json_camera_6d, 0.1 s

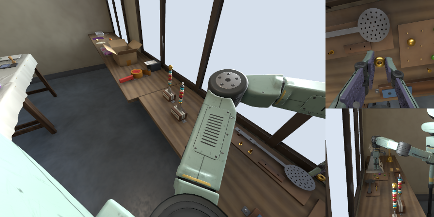R 504 209 369, 1 73 68, 34 64 -69, 20. Base. Camera 1337, 0 -73 -68
{"arm": {"position": [0.504, 0.209, 0.369], "rotation": [0.939, -0.242, 0.245, 0.344, 0.637, -0.690], "gripper": 0.020}, "base": [0.000, 0.000, 0.000]}

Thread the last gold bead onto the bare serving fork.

{"arm": {"position": [0.459, 0.165, 0.391], "rotation": [0.898, -0.300, 0.323, 0.441, 0.612, -0.656], "gripper": 0.010}, "base": [0.000, 0.000, 0.000]}
